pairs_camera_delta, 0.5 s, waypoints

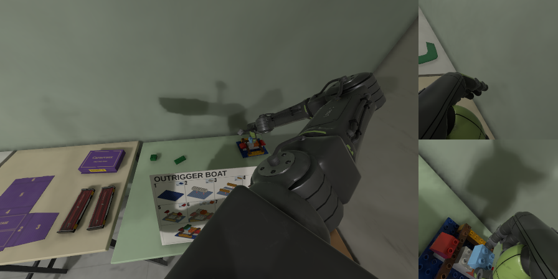R 247 -7 838, 22 65 73, -17 -71 68, 16, tips 15 24 124, 16 65 126, 6 45 63, -10 43 56, -22 41 51. L -529 -16 200, 23 -39 89, 97 14 -19, 96, tips 15 12 123, 21 -106 124, 4 -106 125, -13 -107 122, -28 -104 102. Base. Head -50 46. Camera 689, 0 -69 -72

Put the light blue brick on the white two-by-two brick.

R: position x=-2 y=+1 z=+8 rotation rx=+0.2 ry=-0.1 rz=-0.2 grip=-15 thumb thumb_x=+1 thumb_y=+17 thumb_z=-4 index index_x=+2 index_y=-17 index_z=-5 middle middle_x=+0 middle_y=+0 middle_z=+0 ring ring_x=+0 ring_y=+0 ring_z=+0 little little_x=+0 little_y=+0 little_z=+0 | L: position x=+0 y=+0 z=+0 rotation rx=+0.0 ry=+0.1 rz=+0.0 | base forward=+0 left=+0 turn_left=+0.0
